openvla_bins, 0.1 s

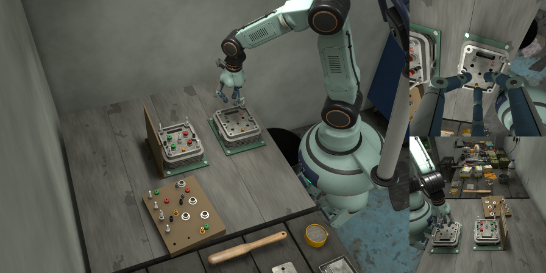R 103 -140 1677, 0 69 72, 100 -7 6, 27, tips 0 -21 146, 19 10 147, -18 11 146. Base. Camera 1287, 1 -69 -73

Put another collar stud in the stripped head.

121 133 121 128 119 117 47 128 128 128 128 128 128 128 128 128 128 128 128
